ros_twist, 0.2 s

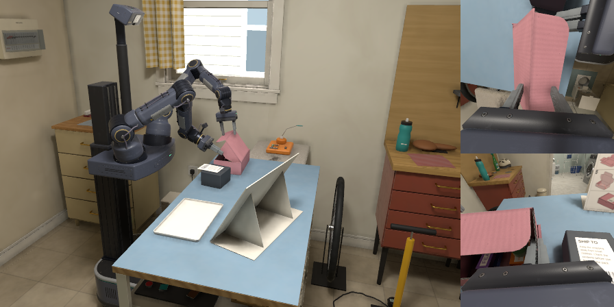R 452 112 118, 89 3 -46, 4 -100 1, 2. L 455 246 187, 16 0 -99, -99 -2 -16, 56. Base. Camera 1003 -1628 776, -26 90 -34, 96 28 1

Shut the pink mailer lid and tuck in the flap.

right_twist: {linear: {x: 0.000, y: 0.000, z: 0.000}, angular: {x: 0.00, y: 0.00, z: 0.00}}
right_gripper: {position: 0.014}
left_twist: {linear: {x: 0.000, y: 0.002, z: -0.001}, angular: {x: 0.00, y: 0.00, z: 0.00}}
left_gripper: {position: 0.056}
cmd_vel: {linear: {x: 0.000, y: 0.000}, angular: {z: 0.00}}
